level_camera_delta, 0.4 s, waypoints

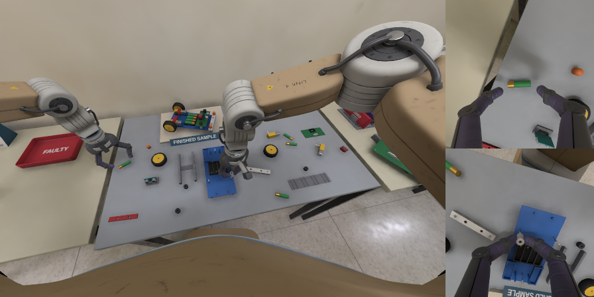R 34 496 244, -1 100 0, -92 -1 -39, 8, tips 0 -12 146, 0 13 146. L -416 532 319, 0 100 1, 77 -1 64, 58, tips 0 38 146, 0 -37 146. Base. Head 0 54. Camera 1373, 0 81 58, 100 0 0

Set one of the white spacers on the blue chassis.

R501509501500500501492t500507497i500490496 L500500500500500500501t500500500i500500500 B500500500 E501500
